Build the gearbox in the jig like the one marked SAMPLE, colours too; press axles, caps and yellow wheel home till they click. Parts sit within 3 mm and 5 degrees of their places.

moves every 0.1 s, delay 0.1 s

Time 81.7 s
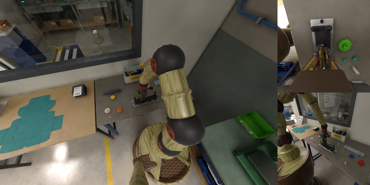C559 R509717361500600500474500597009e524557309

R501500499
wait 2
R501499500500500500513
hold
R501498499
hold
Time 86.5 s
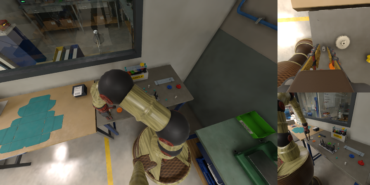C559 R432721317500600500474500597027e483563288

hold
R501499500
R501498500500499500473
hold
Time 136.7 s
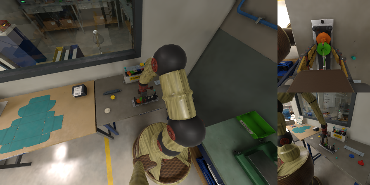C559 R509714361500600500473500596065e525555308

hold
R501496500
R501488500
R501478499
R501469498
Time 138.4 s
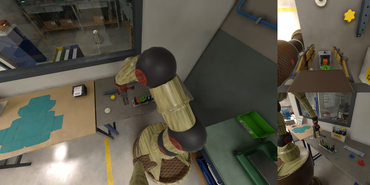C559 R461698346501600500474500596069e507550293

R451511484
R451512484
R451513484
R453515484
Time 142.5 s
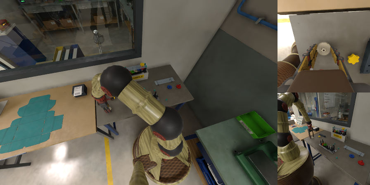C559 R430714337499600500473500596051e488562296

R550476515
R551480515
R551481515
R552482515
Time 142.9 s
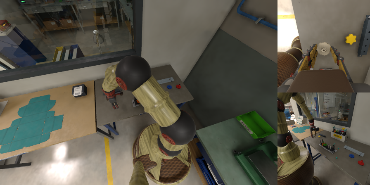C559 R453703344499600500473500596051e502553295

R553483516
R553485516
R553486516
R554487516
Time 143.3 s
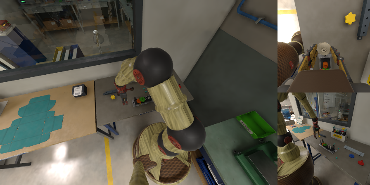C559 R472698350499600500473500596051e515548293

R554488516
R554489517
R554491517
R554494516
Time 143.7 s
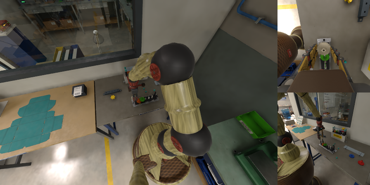C559 R495693357499600500473500596051e525545293

R552498515
R544503513
R533508510
R520510505
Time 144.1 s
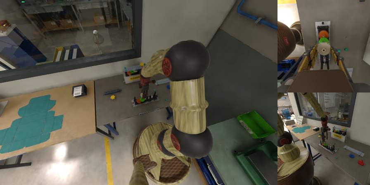C559 R514694363499600500474500596051e531546296

R508509502
R502505500
hold
hold
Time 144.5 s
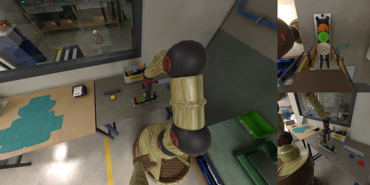C559 R518697364500600500473500596051e531547297

hold
hold
hold
hold
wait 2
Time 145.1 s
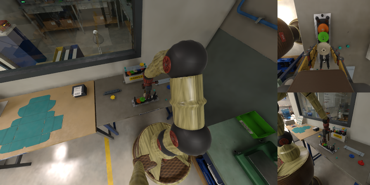C559 R518697364500600500473500596051e531547297

R501499499
R501501499
R500503499
R500504499
R501504499
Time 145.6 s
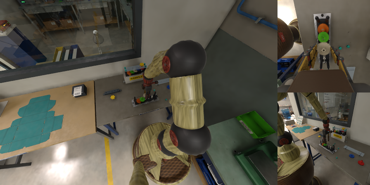C559 R518699364500600500473500596051e531548299

R501504499
R501502499
R501500500
hold
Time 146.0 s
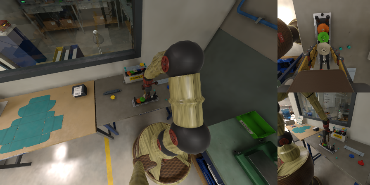C559 R518700364500600500473500596051e531548300

hold
R501507499
R501515499
R500520499
R500520500
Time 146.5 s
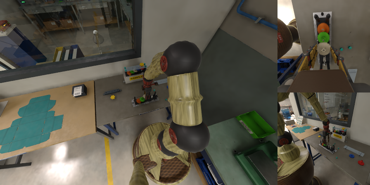C559 R518706364500600500473500596051e530551304

R501515499
R501509499
R501503499
hold
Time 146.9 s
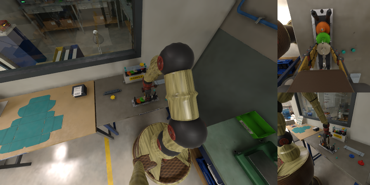C559 R518711364500600500473500596051e529554307

hold
R501499499500500500514
hold
hold
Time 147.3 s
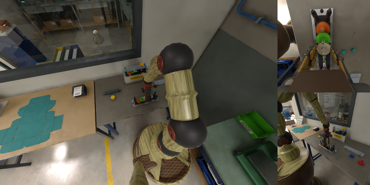C559 R518712364500600500473500596055e529554307

R500498500
hold
R501498499
R501493499
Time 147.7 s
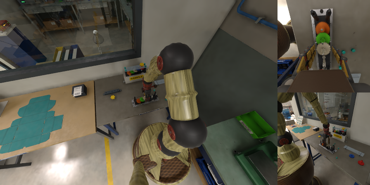C559 R518711363500600500473500596065e529554307

R501484499
R502474500
R504468500
R512469506500500501504
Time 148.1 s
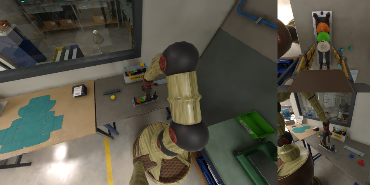C559 R519702364500600501473500596065e531549300

R525475514
R536484521
R543491525
R547498526
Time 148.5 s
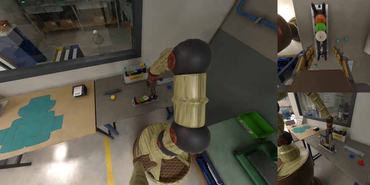C559 R535694374499600500473499596069e537548301

R548502527
R547505526
R546507526
R546509526
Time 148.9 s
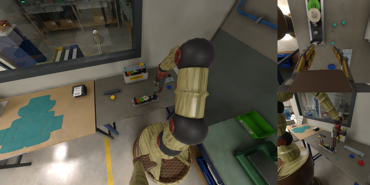C559 R552697384499600500473500596069e545552310

R546510526
R546512526
R545514526
R543516524
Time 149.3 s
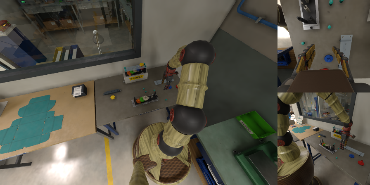C559 R572702395499600500473500596069e555560320

R541517523
R536517521
R528517516
R518516510
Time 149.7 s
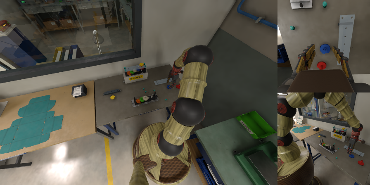C559 R587710404499600500473500596069e563570329

R508512504
R502507500
R499502499
hold
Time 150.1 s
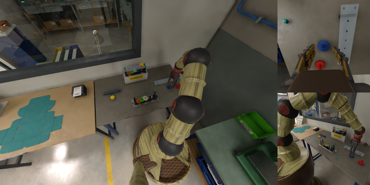C559 R590714405499600500473500596069e565573331

hold
hold
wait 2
R498498498
hold
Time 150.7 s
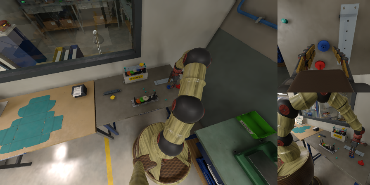C559 R590714405500600500473500596069e565573331

hold
hold
R499504498
R499510498
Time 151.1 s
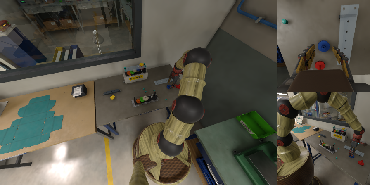C559 R590716405500600500473500596069e565574332

R499515498
R499514499
R499510499
R499505499
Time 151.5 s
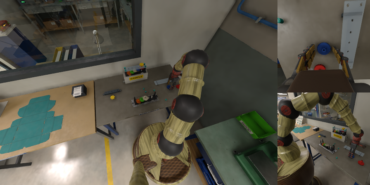C559 R589722405500600500473500596069e566577334

hold
hold
R500498499500500500460
R500498499500500500460
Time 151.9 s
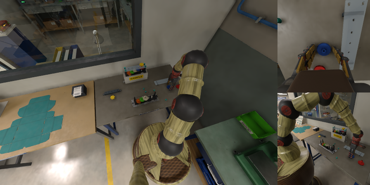C559 R589722405500600500473500596069e566578334

R500498499500500500460
hold
R499498499500500500460
R499498499500500500460
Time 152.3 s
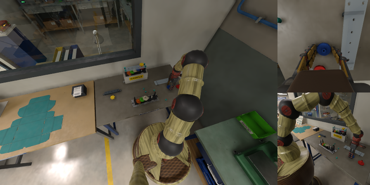C559 R589722405499600500473500596054e566578334

R499498499500500500460
R499498499500500500490
R499498499500500499490
R500498499500500499490
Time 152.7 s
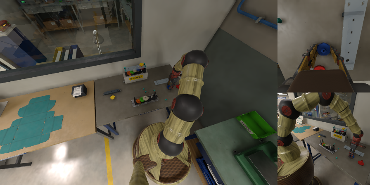C559 R589722405500600500473500596051e566578334

hold
hold
hold
hold
R498489497
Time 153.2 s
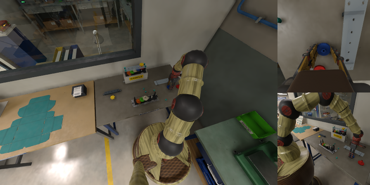C559 R589722405500600500473500596051e566578334

R495479495
R486470491
R477466484
R469466479
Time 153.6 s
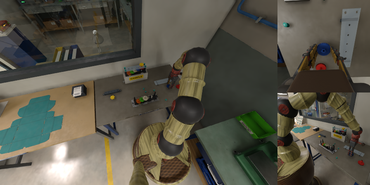C559 R584711402501600500473500596051e561569328

R464470476500500501500
R461475475
R460478474
R459481473
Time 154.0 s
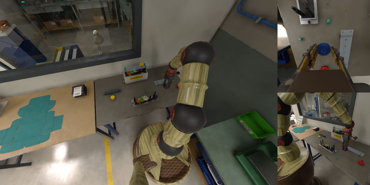C559 R568700392500600501473499596051e552557317

R459482473
R458484472
R457486472
R456489471
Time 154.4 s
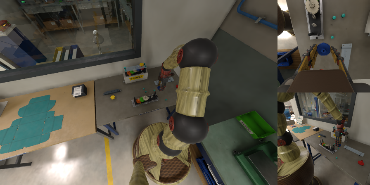C559 R550694381500600501473499596051e544550306

R457492471
R458496473
R460500475
R468506479
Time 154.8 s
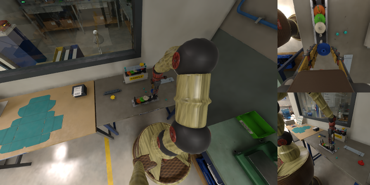C559 R530692369500600501474499596051e537546297

R478511485
R489511492
R497509497
R500504499
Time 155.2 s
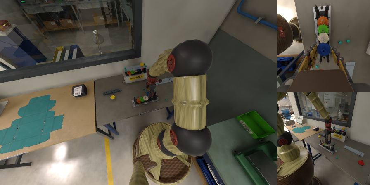C559 R526697366500600500473500596051e535547298

hold
hold
hold
R501499499
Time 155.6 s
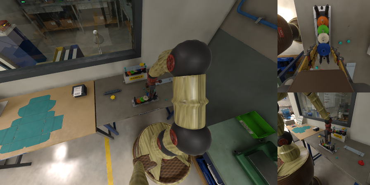C559 R526697366499600500474500596051e534547298

hold
R502500500
hold
R502499499
hold
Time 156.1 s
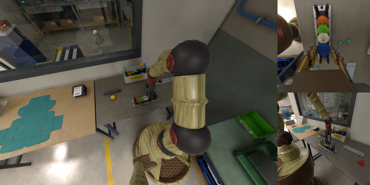C559 R526698366499600500473500596051e535547299

hold
R500498499
hold
hold
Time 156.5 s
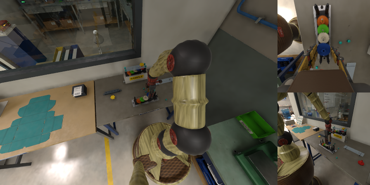C559 R526697366500600500473500596051e535547299

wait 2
R501499499
R501501499
R501503499
R501503499
R501503499
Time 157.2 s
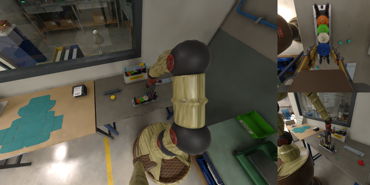C559 R526699366500600500473500596051e534548300

R500503499
R500503499
hold
hold
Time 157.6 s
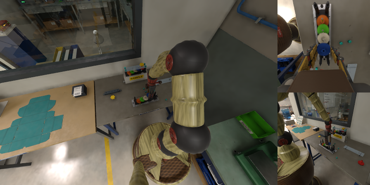C559 R526701366500600500473500596051e534549301

hold
R501504499
R501511499
R501516499
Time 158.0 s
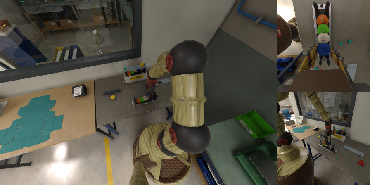C559 R526702366500600500473500596051e534550303

R500515500
R500511499
R501506499
R501502499
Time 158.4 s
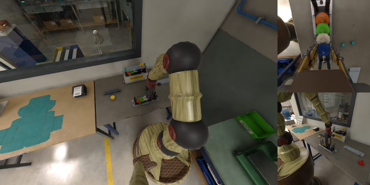C559 R526708366500600500473500596051e534553306

hold
hold
R500499499500500500514
hold
hold
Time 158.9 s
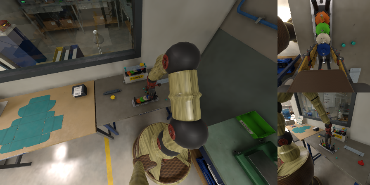C559 R526709366500600500474500596051e534553306

hold
R501498499
R501498499
hold
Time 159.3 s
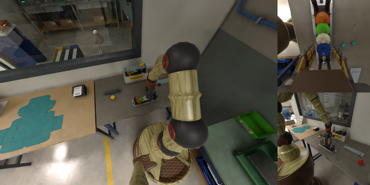C559 R526709366500600500474500596065e534553306

hold
R501493499
R501484499
R503475500
R508471502
